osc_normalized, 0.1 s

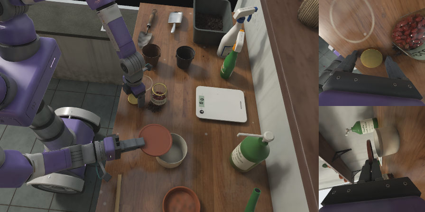R 556 -214 111, 92 36 -12, -11 -4 -99, 8. L 498 31 18, 1 0 -100, 68 -74 0, 81. Camera 608 -512 862, 0 52 -85, 99 9 5

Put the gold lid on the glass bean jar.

[0.115, -0.021, -0.012, -0.003, 0.011, 0.017, 0.99, 0.000, 0.003, -0.001, 0.001, 0.007, 0.000, 0.13]
